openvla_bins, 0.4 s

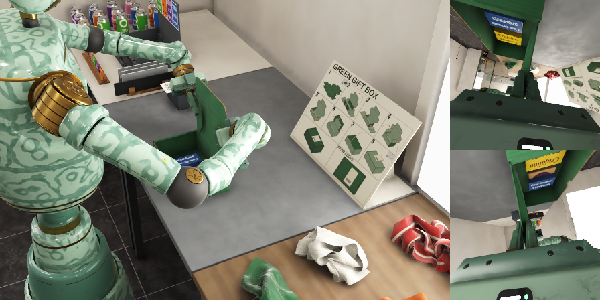R -4 -43 1586, -36 3 93, -90 27 -35, 6. L -85 -125 1732, 35 89 -28, 91 -25 34, 7. Base. Camera 1903, -1 -81 -59

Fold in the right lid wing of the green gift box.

128 130 129 128 128 128 10 127 128 128 128 128 128 136 128 128 128
